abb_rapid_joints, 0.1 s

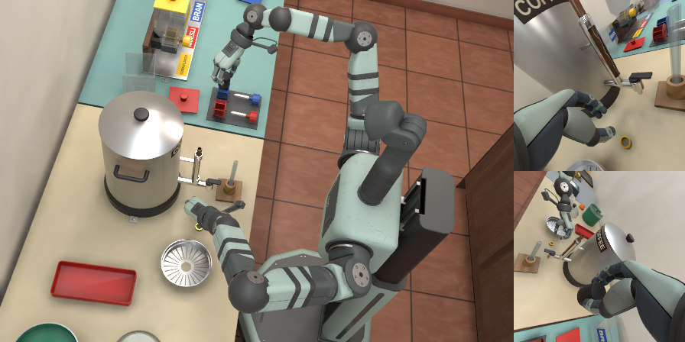R joints 164 39 17 86 24 -59 -78, 501 -293 339, 0 0 -100, 58 81 0, 26, tips 12 19 104, 20 57 105, 5 59 105, -8 36 47. L joints 120 32 52 118 25 14 -31, 479 25 104, -7 -28 -96, -89 45 -7, 25, tips 13 -21 104, 20 -58 105, 5 -59 105, -9 -33 56. Torso joints 644. Base. Camera 392 804 1612, -3 -54 -84, -97 -19 15
T_ROB_R: MoveAbsJ [164.1,39.3,17.2,86.4,23.8,-59.4,-78.3], vmax, fine, tool0;
T_ROB_R: g_MoveTo 26.3;
T_ROB_R: Set_thumb [12.1,19.4,104.4];
T_ROB_R: Set_index [20.1,57.3,105.3];
T_ROB_R: Set_middle [4.9,59.4,105.1];
T_ROB_R: Set_ring [-8.2,36.0,46.8];
T_ROB_L: MoveAbsJ [119.9,32.2,52.2,118.4,24.8,13.7,-31.0], vmax, fine, tool0;
T_ROB_L: g_MoveTo 24.6;
T_ROB_L: Set_thumb [12.8,-21.2,104.2];
T_ROB_L: Set_index [19.6,-58.1,105.2];
T_ROB_L: Set_middle [5.4,-58.7,105.0];
T_ROB_L: Set_ring [-8.6,-33.3,55.7];
Set_torso [644.4];
Set_base [0.0,0.0,0.0];

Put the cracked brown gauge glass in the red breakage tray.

T_ROB_R: MoveAbsJ [164.2,39.2,17.2,86.3,23.9,-59.5,-78.3], vmax, fine, tool0;
T_ROB_R: g_MoveTo 11.3;
T_ROB_R: Set_thumb [12.1,32.3,101.5];
T_ROB_R: Set_index [19.1,53.3,104.2];
T_ROB_R: Set_middle [4.8,51.3,102.3];
T_ROB_R: Set_ring [-8.3,36.0,46.7];
T_ROB_L: MoveAbsJ [118.7,37.6,54.9,118.0,22.1,10.6,-28.8], vmax, fine, tool0;
T_ROB_L: g_MoveTo 25.5;
T_ROB_L: Set_thumb [13.0,-20.4,104.1];
T_ROB_L: Set_index [19.6,-57.9,105.2];
T_ROB_L: Set_middle [5.5,-59.1,105.3];
T_ROB_L: Set_ring [-8.7,-33.2,55.7];
Set_torso [643.5];
Set_base [0.1,0.0,0.0];
